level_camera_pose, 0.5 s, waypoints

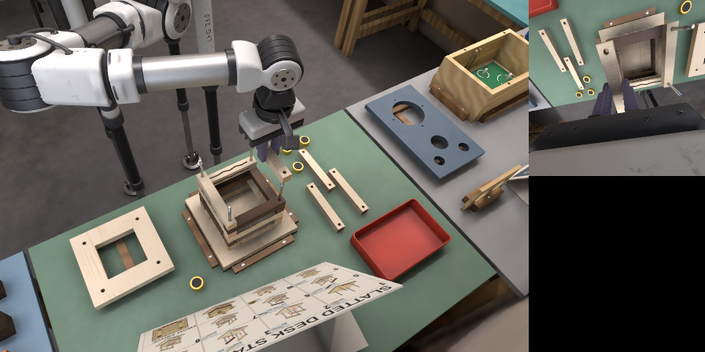R 46 613 471, 0 100 1, -85 1 -52, 19. Base. Camera 841, 5 83 56, 100 -6 0
R511653368500600501415501448019 B500500500

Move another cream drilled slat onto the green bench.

R512649368500600501415500448000
